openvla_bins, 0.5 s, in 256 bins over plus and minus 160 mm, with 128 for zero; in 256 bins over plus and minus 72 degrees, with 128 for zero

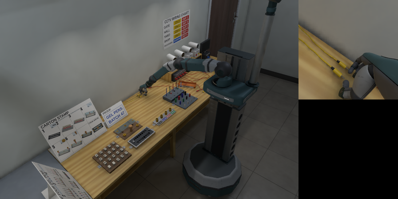R -61 -46 2152, -3 86 51, -68 -39 61, 12, tips 17 28 106, 17 66 108, 7 44 74. Base. Camera 1243, -6 -80 -59

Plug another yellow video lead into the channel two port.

115 143 125 128 126 126 34 128 128 128 128 128 128 128 128 128 128 128 128
